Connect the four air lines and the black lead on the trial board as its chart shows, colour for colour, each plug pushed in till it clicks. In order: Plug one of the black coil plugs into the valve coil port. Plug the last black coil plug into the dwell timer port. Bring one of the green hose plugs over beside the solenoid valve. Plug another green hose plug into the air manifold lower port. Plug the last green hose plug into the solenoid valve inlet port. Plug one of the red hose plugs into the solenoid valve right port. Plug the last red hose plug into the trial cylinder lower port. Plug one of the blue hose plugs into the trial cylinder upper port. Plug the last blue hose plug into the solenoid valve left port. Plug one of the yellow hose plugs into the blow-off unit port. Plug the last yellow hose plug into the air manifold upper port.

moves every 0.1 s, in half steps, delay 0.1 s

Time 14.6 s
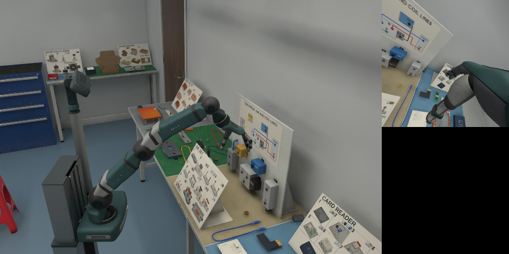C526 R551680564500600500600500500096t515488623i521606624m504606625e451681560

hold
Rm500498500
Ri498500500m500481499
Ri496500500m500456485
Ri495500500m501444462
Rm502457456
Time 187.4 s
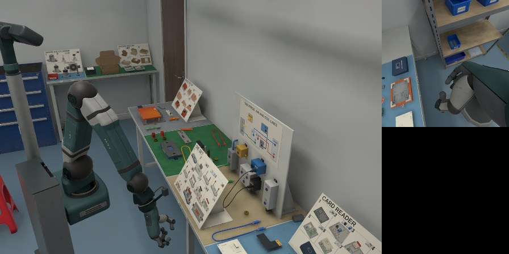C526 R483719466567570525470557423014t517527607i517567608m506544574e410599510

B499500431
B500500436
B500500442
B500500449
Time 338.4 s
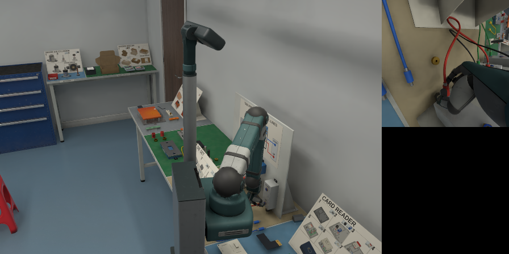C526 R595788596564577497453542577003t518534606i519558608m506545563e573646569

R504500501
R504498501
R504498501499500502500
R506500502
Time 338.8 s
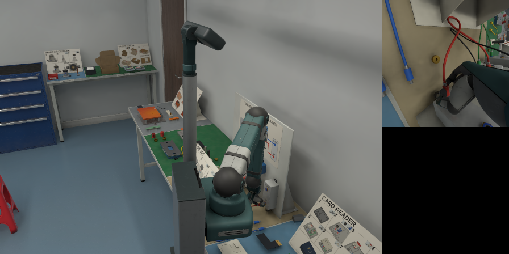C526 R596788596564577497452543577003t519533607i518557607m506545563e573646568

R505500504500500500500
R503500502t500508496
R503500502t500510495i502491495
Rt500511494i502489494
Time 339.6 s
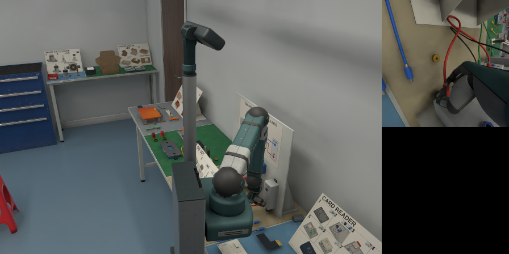C526 R596788596564577497452543576002t520534606i519557606m506545563e574646568

R506498505t501521488i504480487
R508498506
R507498508500502500500
R509498509
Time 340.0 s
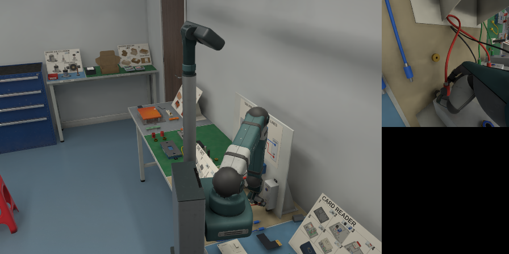C526 R597788596564577496453544577000t520535605i519557606m506545563e574646568

hold
hold
hold
R505500506
R506502505
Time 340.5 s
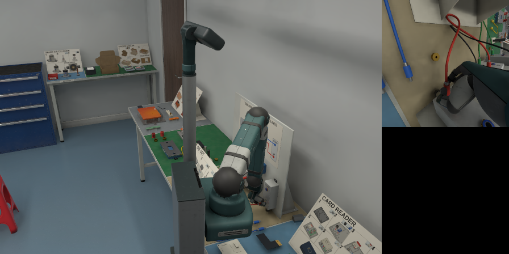C526 R597788597564577496453544577000t520536605i519557607m506545563e574646568

hold
R505502504
hold
hold
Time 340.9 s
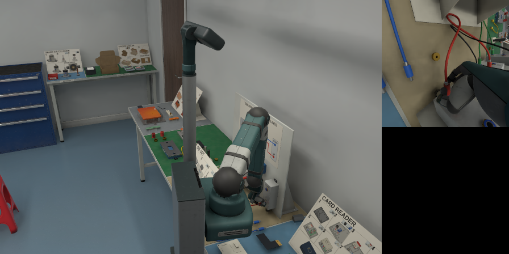C526 R598788596564577496453544577000t520536604i519557607m506545563e574646568

R504500505
Rt501519490i504480486
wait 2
R507500508
R511500508500502500500
R513500509
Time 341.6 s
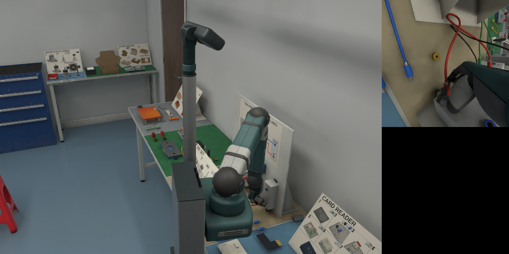C526 R598788597564577496453544577000t520536604i519557606m506545563e575647568

R515498513
R517498515
R518496516503502500500t500519490i504480488
hold
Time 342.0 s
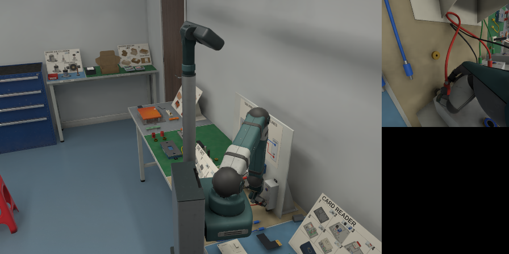C526 R599789597564577495453544577000t521537603i519557606m506545563e575647568

hold
R510496517
R507494520i504480485
R506490519t499516492i504482486
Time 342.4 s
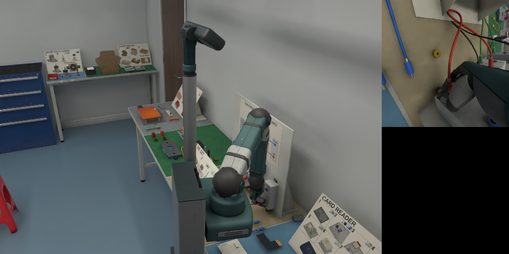C526 R600790597564576495454544577000t522541602i519552606m506545563e576648568

hold
R503490512t499518489i504482487
R499490509
R496492505
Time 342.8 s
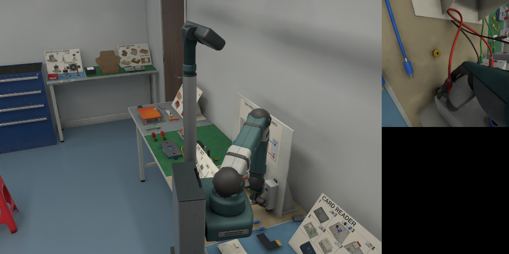C526 R600790597564576495454544577000t522541604i520550607m506545563e575648568

R496494502t500520487i505481485
R496494502i505481484
Rt500520486
Rt500520486i504482484
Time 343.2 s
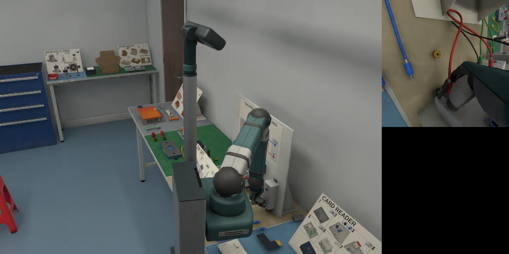C526 R599790596564577496454543578000t521542605i519550608m506545563e575648568

Ri504482485
R500500500
hold
Rt500519487
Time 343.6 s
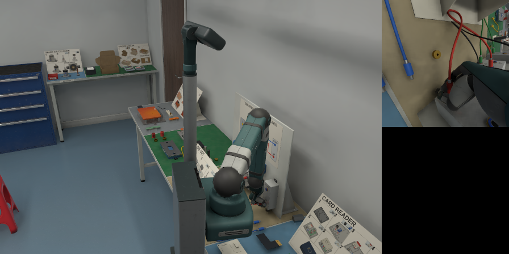C526 R599790596564577496454543578000t521542605i520550608m506545562e575648568

Rm500500501
R500500500i504483485
Rt500518487i504483486
hold
